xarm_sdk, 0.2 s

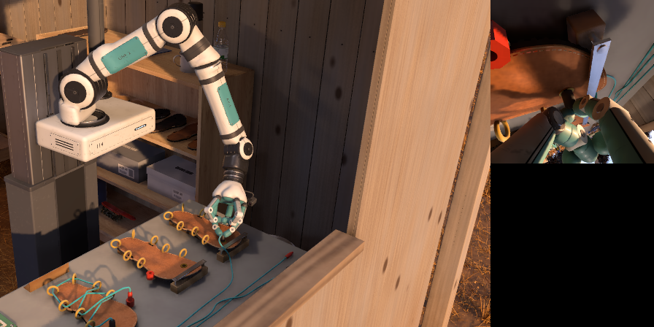R 561 28 57, 22 -60 -76, 26 -72 64, 37, tips 0 25 109, 7 5 146, 16 22 108, -16 21 108, -9 4 145. Base. Camera 1316 -1233 975, -44 79 -43, 86 51 7
arm.set_servo_cartesian([560.6, 27.5, 57.4, 139.9, -0.2, 20.1])
arm.set_gripper_position(199)
arm.move_thumb(0.0, 25.4, 108.8)
arm.move_index(7.4, 4.6, 145.7)
arm.move_middle(15.9, 22.2, 108.5)
arm.move_ring(-16.1, 21.5, 108.0)
arm.move_little(-9.4, 4.5, 145.2)
base.move(0.0, 0.0, 0.0)

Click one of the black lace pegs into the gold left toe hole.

arm.set_servo_cartesian([559.2, 25.5, 53.4, 140.1, -0.1, 20.0])
arm.set_gripper_position(198)
arm.move_thumb(0.0, 25.1, 109.3)
arm.move_index(-6.6, -4.3, 140.0)
arm.move_middle(16.2, 21.4, 108.3)
arm.move_ring(-16.0, 21.5, 107.8)
arm.move_little(4.9, -4.4, 139.6)
base.move(0.2, -0.3, 0.0)
